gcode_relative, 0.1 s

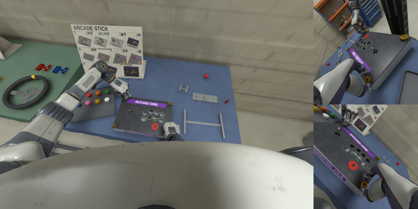R 272 -68 79, 0 1 -100, 100 -1 0, 17, tips 16 32 124, 24 64 125, 6 65 125, -10 42 57, -22 41 52. L 532 195 78, 0 0 -100, 46 89 0, 17, tips 16 -31 124, 24 -64 126, 6 -64 126, -10 -42 57, -22 -42 51. Base. Head -3 62. Camera 114 -3 728, 47 -2 -88, -5 -100 0

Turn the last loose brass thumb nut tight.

T1 G91 G1 X0.8 Y0.2 Z0.1 A0.0 B0.1 C2.6 S21.1
T1 M100 (thumb) -0.8 -2.1 -0.1
T1 M100 (index) -0.2 1.5 0.1
T1 M100 (middle) 0.0 2.3 0.1
T2 G91 G1 X0.4 Y0.2 Z0.3 A0.1 B-0.5 C2.5 S21.1
T2 M100 (thumb) -0.9 2.1 0.0
T2 M100 (index) -0.3 -1.6 0.1
T2 M100 (middle) 0.7 -2.3 0.1
